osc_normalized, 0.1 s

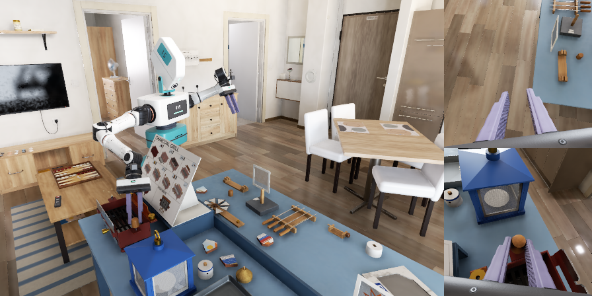R 496 -767 139, 44 -51 -74, -76 -65 0, 27. L 471 174 381, 45 -7 -89, -15 -99 0, 34. Base. Camera 1249 -1424 780, -45 82 -34, 88 48 -1

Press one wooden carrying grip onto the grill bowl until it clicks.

[0.000, 0.000, 0.000, 0.000, 0.000, 0.000, 0.99, 0.000, 0.000, 0.000, 0.000, 0.000, 0.000, 0.47, 0.000, 0.000, 0.000]
